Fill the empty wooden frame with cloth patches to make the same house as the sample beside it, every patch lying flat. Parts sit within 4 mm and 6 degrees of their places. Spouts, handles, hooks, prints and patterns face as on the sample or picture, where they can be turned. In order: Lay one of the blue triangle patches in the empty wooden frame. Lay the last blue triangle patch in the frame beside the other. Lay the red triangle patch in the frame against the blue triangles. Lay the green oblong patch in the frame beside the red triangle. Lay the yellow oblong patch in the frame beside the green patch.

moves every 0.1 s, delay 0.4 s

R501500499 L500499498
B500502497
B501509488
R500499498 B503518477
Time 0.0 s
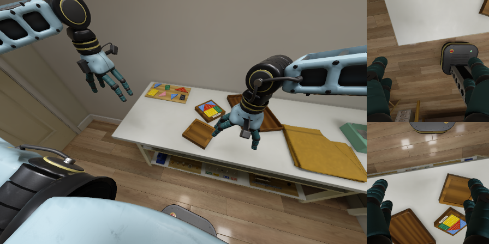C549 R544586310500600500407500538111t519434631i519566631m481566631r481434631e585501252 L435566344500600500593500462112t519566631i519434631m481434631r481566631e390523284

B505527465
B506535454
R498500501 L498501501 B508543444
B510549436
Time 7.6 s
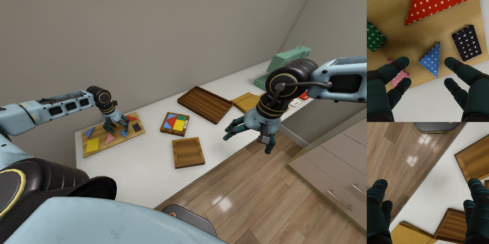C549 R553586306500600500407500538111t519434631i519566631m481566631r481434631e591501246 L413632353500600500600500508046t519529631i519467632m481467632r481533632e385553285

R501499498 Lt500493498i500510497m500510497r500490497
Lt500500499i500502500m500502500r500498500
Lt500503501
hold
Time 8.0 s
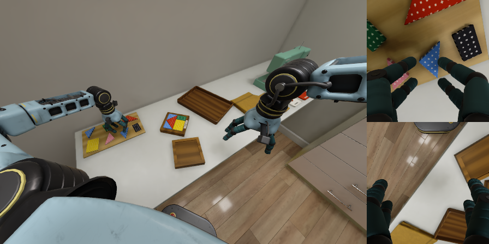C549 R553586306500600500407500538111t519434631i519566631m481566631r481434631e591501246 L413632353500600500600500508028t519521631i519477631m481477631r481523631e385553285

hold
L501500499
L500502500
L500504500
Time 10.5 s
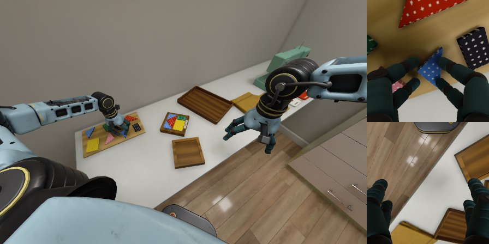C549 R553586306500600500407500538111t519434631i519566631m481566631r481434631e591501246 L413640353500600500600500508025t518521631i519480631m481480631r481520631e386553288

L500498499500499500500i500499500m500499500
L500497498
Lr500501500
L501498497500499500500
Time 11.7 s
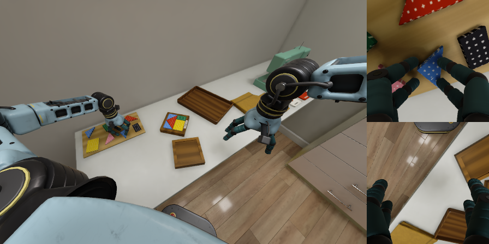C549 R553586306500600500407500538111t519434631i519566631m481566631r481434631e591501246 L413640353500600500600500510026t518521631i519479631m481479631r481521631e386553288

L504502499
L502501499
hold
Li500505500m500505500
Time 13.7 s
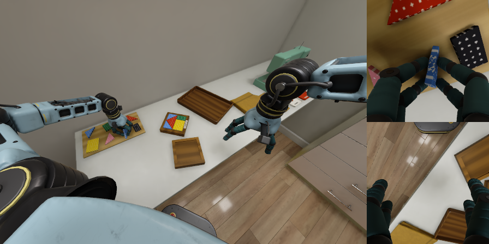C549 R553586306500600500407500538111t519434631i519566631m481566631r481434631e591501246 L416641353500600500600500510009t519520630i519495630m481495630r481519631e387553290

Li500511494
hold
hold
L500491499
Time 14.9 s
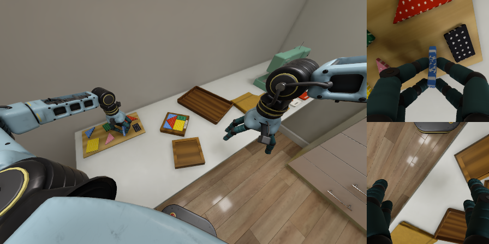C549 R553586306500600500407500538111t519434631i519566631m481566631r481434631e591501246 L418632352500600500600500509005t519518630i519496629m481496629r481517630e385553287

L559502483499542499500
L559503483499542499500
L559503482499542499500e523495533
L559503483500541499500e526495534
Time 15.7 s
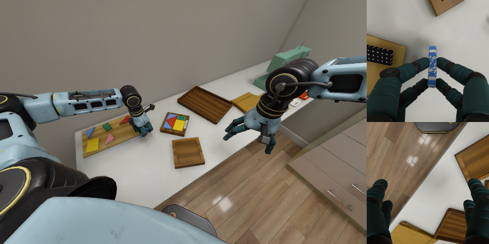C549 R553586306500600500407500538111t519434631i519566631m481566631r481434631e591501246 L452627343499600500570500428005t519518630i519496629m481496629r481517630e393552300

L559502483500542499500
L559502483500541499500
L557503484500540499500i500510495m500511494
L552502485500536499500
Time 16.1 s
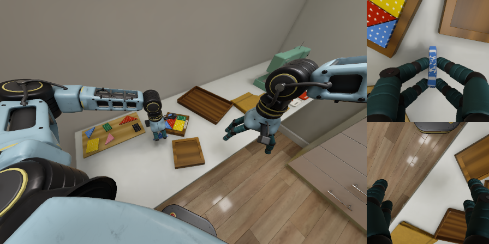C549 R553586306500600500407500538111t519434631i519566631m481566631r481434631e591501246 L473628338499600500525500403005t519518630i519496629m481496629r481517630e405549312

L544502487500531499500e541501512
L533501490500524499500
L523500493500517499500
L512500496
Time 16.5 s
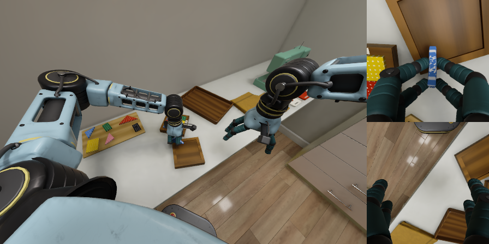C549 R553586306500600500407500538111t519434631i519566631m481566631r481434631e591501246 L493629332499600500474500403005t519518630i519496629m481496629r481517630e422550322

hold
hold
hold
hold
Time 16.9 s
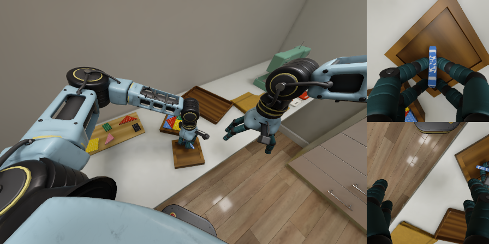C549 R553586306500600500407500538111t519434631i519566631m481566631r481434631e591501246 L507630329500600500445500417005t519518630i519496629m481496629r481518630e434550325

hold
hold
L499500500
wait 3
L502502500503501499500
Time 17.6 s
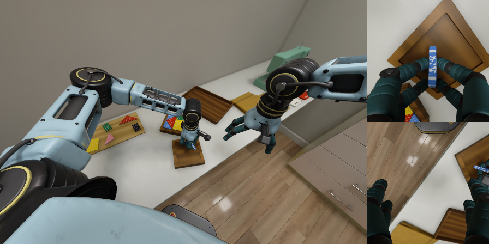C549 R553586306500600500407500538111t519434631i519566631m481566631r481434631e591501246 L508630328500600500442500418005t519518630i519496629m481496629r481518630e435550325

L505505502505502497500
L506510503505502497500
L505512503505501497500
L503514502
L502514500502500498500
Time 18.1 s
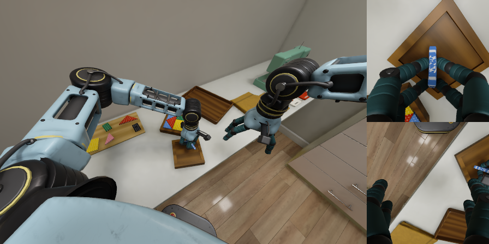C549 R553586306500600500407500538111t519434631i519566631m481566631r481434631e591501246 L508631329501600500442501418005t519518630i519496629m481496629r481518630e435550325

L500510499i500509496m500510495r500485494
hold
hold
hold
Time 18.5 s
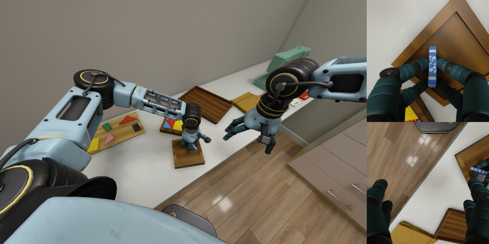C549 R553586306500600500407500538111t519434631i519566631m481566631r481434631e591501246 L510635330504600506441507420005t519518630i519496629m481496629r481518630e436552325

Lt500494498i500508497m500508497r500489496
Lt500498499i500503499m500503499r500496499
Lt500501500i500499500m500499500r500501500
Lt500503500i500497500m500497500r500503500
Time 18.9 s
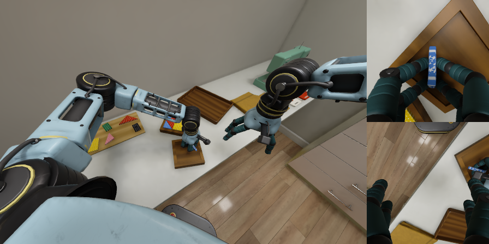C549 R553586306500600500407500538111t519434631i519566631m481566631r481434631e591501246 L510637330505600507441508420006t519518630i519496629m481496629r481517630e436553325

Lt500505500i500495500m500495500r500505500
Lt500508500i500482500m500482500r500508500
Lt500505501i500484501m500484501r500505501
Lt500500501r500501501
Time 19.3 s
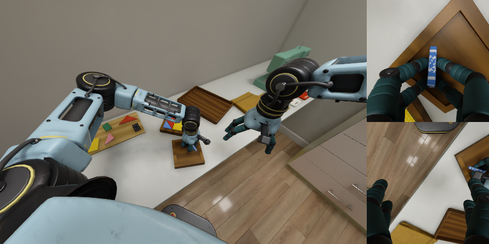C549 R553586306500600500407500538111t519434631i519566631m481566631r481434631e591501246 L510637330505600507441508420009t519519630i519494630m481494630r481519631e436553325

L500499500
L502498502r500499500
L504497504
L505496506501500500500i500499500
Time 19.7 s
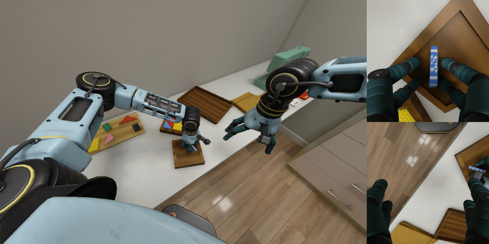C549 R553586306500600500407500538111t519434631i519566631m481566631r481434631e591501246 L510637330505600507441508420030t519526631i519480631m481479630r481525631e436553325

L505496506502500499500
L503496503503501498500
L501497500503501498500
L498500497503500498500
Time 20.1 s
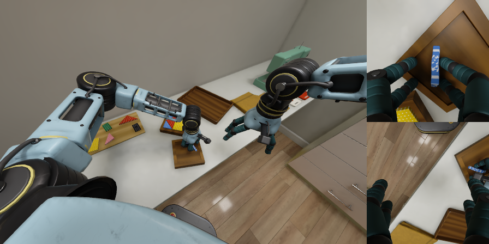C549 R553586306500600500407500538111t519434631i519566631m481566631r481434631e591501246 L511637331505600507441508420030t519524631i519477631m481477631r481524631e437553325

L498502496
L499503498502500499500
L502502502501500499500
L503501504
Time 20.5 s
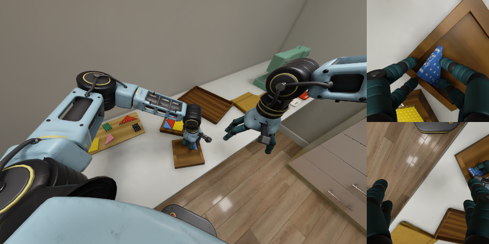C549 R553586306500600500407500538111t519434631i519566631m481566631r481434631e591501246 L512636333507599510441512420031t519524631i519476631m481477631r481524631e437553326

L504500504e506497501
L503500503e506496501
L502499502e505497501
Re500500501 Le501501500
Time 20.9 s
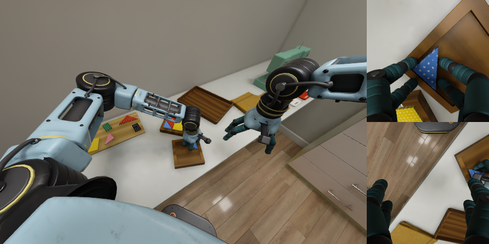C549 R553586306500600500407500538111t519434631i519566631m481566631r481434631e591501246 L512637333508599512441514420031t519524631i519476631m481477631r481524631e436553325

hold
hold
hold
hold
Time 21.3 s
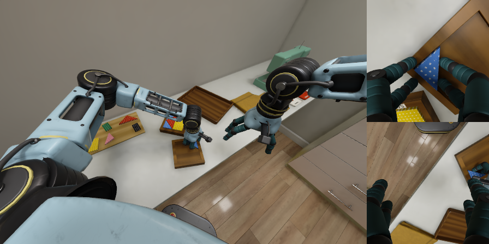C549 R553586306500600500407500538111t519434631i519566631m481566631r481434631e591500246 L513636334508599512441514420031t519524631i519476631m481477631r481524631e438552326

L499492499
L497483498
L490472498500501500500
L479466499500503500500r500499500
L460473502499507501500t500496499i500505499m500505499r500494499
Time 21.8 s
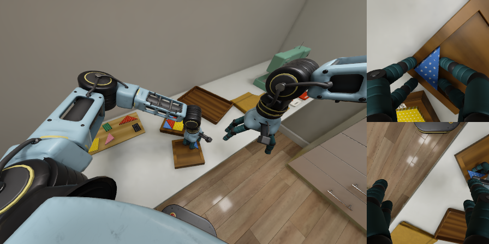C549 R553586306500600500407500538111t519434631i519566631m481566631r481434631e591501246 L513637334508599512441514420031t519524631i519476631m481477631r481524631e438553326

L443484506499510502500t500497500i500503500m500502500r500497500
L431495508498512502500t500496499i500506499m500505499r500494498e438497474
L426499509498513502500t500501500i500499500m500499500r500500501e437500467
L426500509498513502500t500501501i500499501m500499501r500501501e441503462
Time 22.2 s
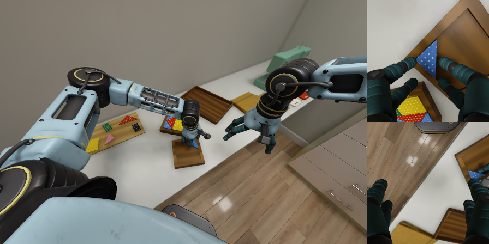C549 R553586306500600500407500538111t519434631i519566631m481566631r481434631e591501246 L510629334509599512440515421031t519524631i519476631m481477631r481524631e432549325

L426500508499513502500t500501501m500499501r500502501e447505457
L426500509499513503500
L426500508499513503500
L426500509499513503500
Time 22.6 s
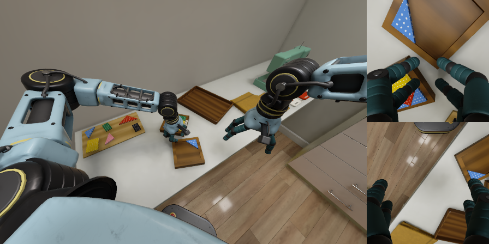C549 R553586306500600500407500538111t519434631i519566631m481566631r481434631e591501246 L488625337509599509430513430023t519520630i519480630m481480630r481519630e412547316

L426500509499512503500
L426500509499512503500
L426500509499513503500
L426500508499513503500
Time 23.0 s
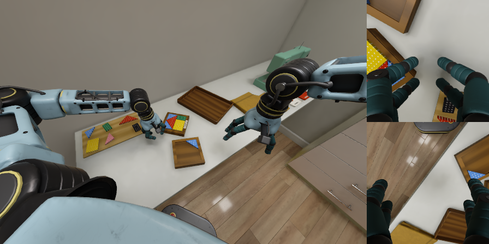C549 R553586306500600500407500538111t519434631i519566631m481566631r481434631e591501246 L462625340509599506419511442026t519521631i519479631m481479631r481521631e393550300

L425500509499513503500e491508472
L425500508499513503500
L426500509499513503500
L426500508500513503500
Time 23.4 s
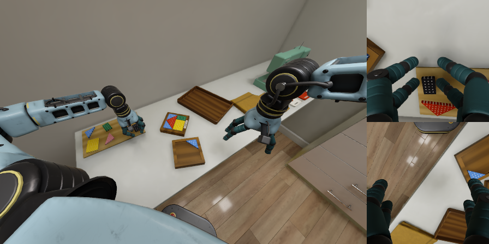C549 R553586306500600500407500538111t519434631i519566631m481566631r481434631e591501246 L436625344507600504411508455026t519521631i519479631m481479631r481521631e384553284

L426500509500513503500
L425499508500513503500
L426499508500513504500
L427501508500513504500
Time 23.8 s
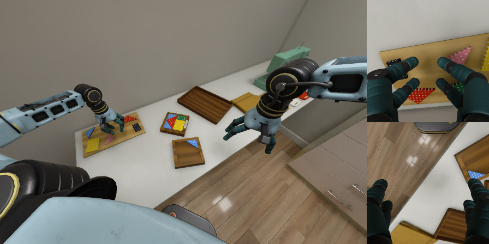C549 R553586306500600500407500538111t519434631i519566631m481566631r481434631e591501246 L410625347506600501405506470026t519521631i519479631m481479631r481521631e381556275

L431505508500512504500
L445516506500509503500
L462526504501506502500
L479528501501503502500
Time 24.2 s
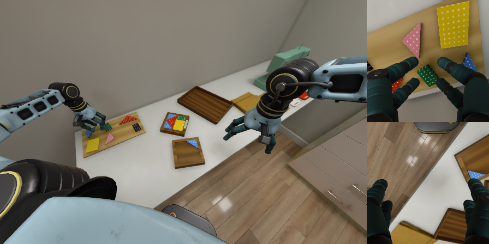C549 R553586306500600500407500538111t519434631i519566631m481566631r481434631e591501246 L384625350504600500401504485026t519521631i519479631m481479631r481521631e381555275

L490523500
L496513499
hold
hold
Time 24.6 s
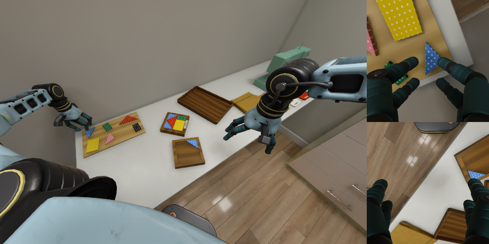C549 R553586306500600500407500538111t519434631i519566631m481566631r481434631e592501246 L364630353502600500400502497026t519521631i519479631m481479631r481521631e384554282

L500499499500500501500
hold
L501500499
L501502499
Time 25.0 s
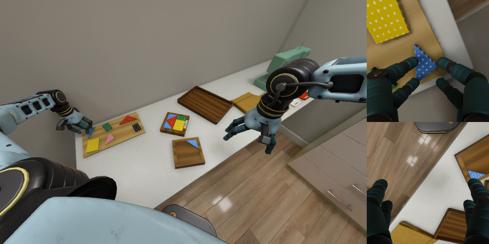C549 R553586306500600500407500538111t519434631i519566631m481566631r481434631e591501246 L362636353501600500400501498026t519521631i519479631m481479631r481521631e385554285

L501504499
L500506499
L500507499
L500506499
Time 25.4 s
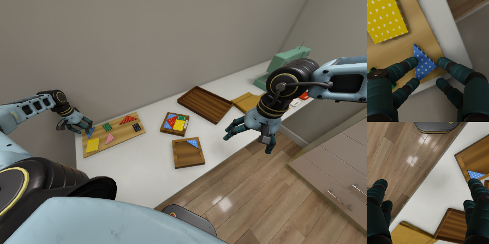C549 R553586306500600500407500538111t519434631i519566631m481566631r481434631e591501246 L361637353500600500400500498026t519521631i519479631m481479631r481521631e385554285

L501504499
L503502499
L505501499
L506502499
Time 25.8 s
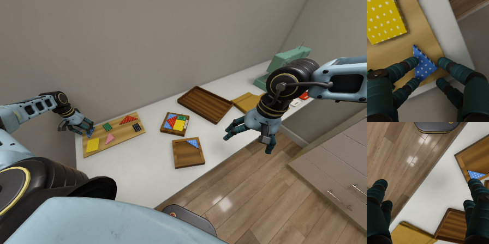C549 R553586306500600500407500538111t519434631i519566631m481566631r481434631e591501246 L361639354500600500400500498026t519521631i519479631m481479631r481521631e385554287

L507502499
L507503499
L506503499
Lm500499500
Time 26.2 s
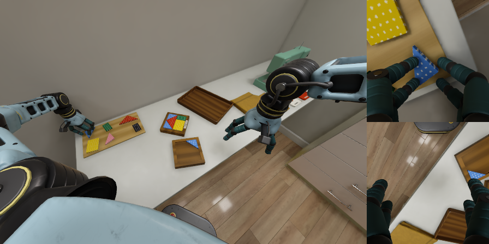C549 R553586306500600500407500538111t519434631i519566631m481566631r481434631e591501246 L362640354500600500400500498026t519521631i519479631m481479631r481521631e386554288

hold
hold
Lt500494500r500494500
hold
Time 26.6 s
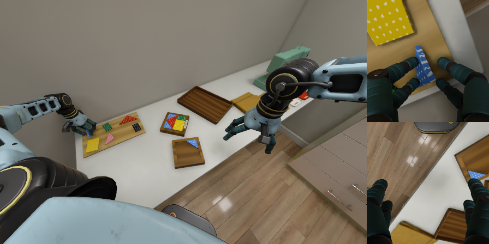C549 R553586306500600500407500538111t519434631i519566631m481566631r481434631e591501246 L364641354500600500400500498026t519521631i519479631m481479631r481521631e385554287

Lt500494500r500494500
Lt500494500r500494500
Lt500494500r500494500
Lt500494500r500494500
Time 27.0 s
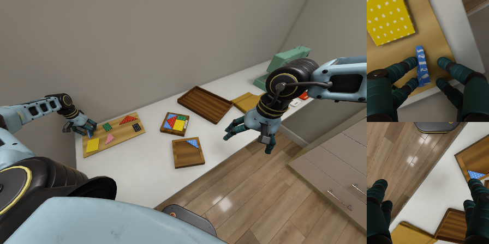C549 R553586306500600500407500538111t519434631i519566631m481566631r481434631e591501246 L364641354501600500400501498025t519520631i519478631m481478631r481520631e385554287

Lt500494500r500494500
Lt500494500r500494500
Lt500498499i500504499m500502500r500497499
Lt500497497i500509497m500508498r500494496
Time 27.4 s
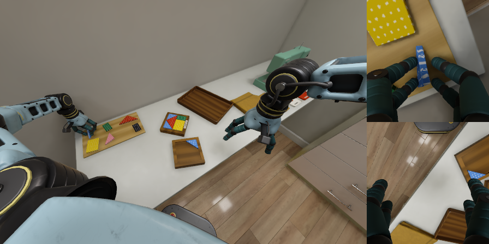C549 R553586306500600500407500538111t519434631i519566631m481566631r481434631e591501246 L364641354501600500400501498017t519512631i519478631m481478631r481512631e385554287

Lt500494496i500515495m500514496r500489494
Lt500492496i500516495m500515495r500487493
Li500514495r500489494
L501499498
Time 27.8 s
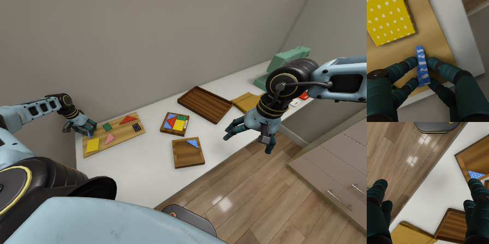C549 R553586306500600500407500538111t519434631i519566631m481566631r481434631e591501246 L364641354501600500400501498010t518505631i519479631m481478631r481506631e385554287

hold
Lr500490495
hold
hold
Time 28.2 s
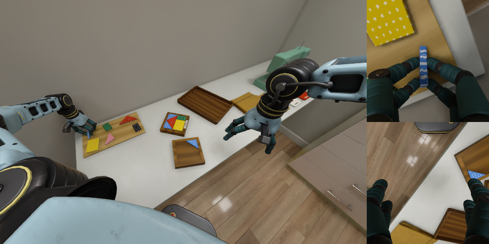C549 R553586306500600500407500538111t519434631i519566631m481566631r481434631e591501246 L364641354500600500400500498006t519504630i519482630m481482630r481504629e386554287

hold
hold
L501498498
hold
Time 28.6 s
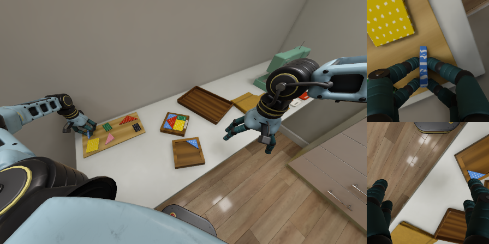C549 R553586306500600500407500538111t519434631i519566631m481566631r481434631e591501246 L364641354500600500400500498005t519504630i519482630m481482630r481504629e385554287

hold
L501499499
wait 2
L501491498m500514495r500491496
L502482498
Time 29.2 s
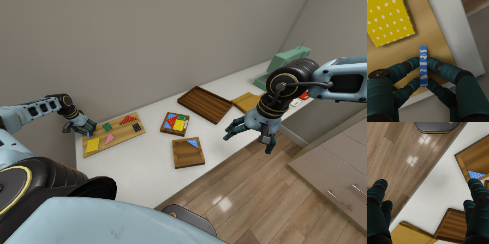C549 R553586306500600500407500538111t519434631i519566631m481566631r481434631e591501246 L365641353500600500400500498005t519504630i519482630m481482630r481504629e385554287

L506469498
L513461496500501500500
L530463492500504500500
L547472489500507500500
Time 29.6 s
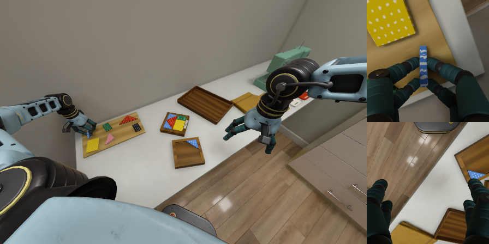C549 R553586306500600500407500538111t519434631i519566631m481566631r481434631e591501246 L365640353500600500400500498005t519504630i519482630m481482630r481504629e385554286

L562485486500510500500
L569495485500511500500
L573501484499511499500e499502494
L574502483499511499500e500502500
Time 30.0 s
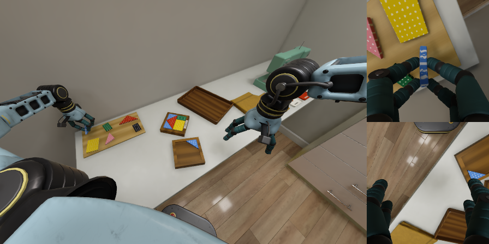C549 R553586306500600500407500538111t519434631i519566631m481566631r481434631e592501246 L371628352500600500400500501005t519504630i519482630m481482630r481504630e383554279

L574502483499511499500e502502507
L574503483500511499500
L575503483500511499500
L575503483499511498500
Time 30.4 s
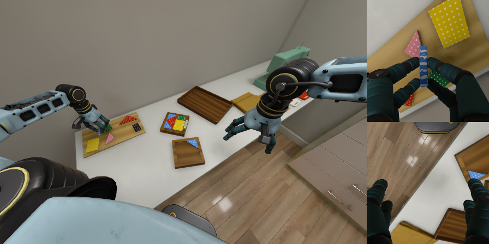C549 R553586306500600500407500538111t519434631i519566631m481566631r481434631e591501246 L395626347499600501401499513005t519504630i519482630m481482630r481504630e381553274

L574503483499511499500
L574503483499510499500
L574503482500510499500
L574503482500511499500
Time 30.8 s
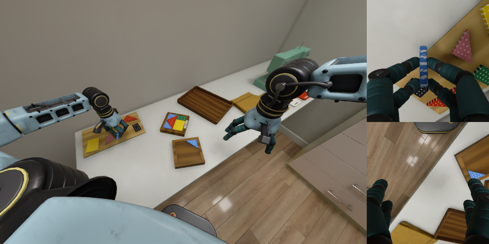C549 R553586306500600500407500538111t519434631i519566631m481566631r481434631e591501246 L420627342499600501404499526005t519504630i519482630m481482630r481504630e382554277

L575503482500511498500e533497550
L575503482499511498500e541496551
L574502483499511499500e548495551
L571502483499510499500
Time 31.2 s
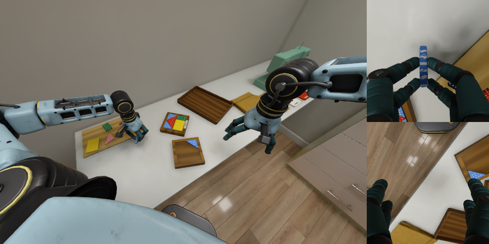C549 R553586306500600500407500538111t519434631i519566631m481566631r481434631e591501246 L446628337499600501408499538005t519504630i519482630m481482630r481504630e387553290

L565502484500509499500
L556502486500508499500
L543502488500507499500
L530501491
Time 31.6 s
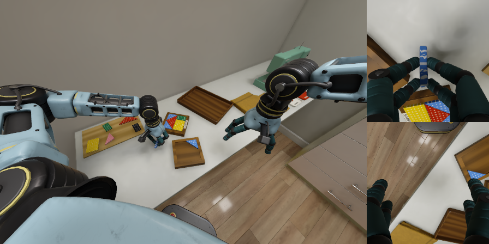C549 R553586306500600500407500538111t519434631i519566631m481566631r481434631e591501246 L472629331499600500414499550005t519504630i519482630m481482630r481504630e400551307

L516500495
L507500497500501499500
hold
hold
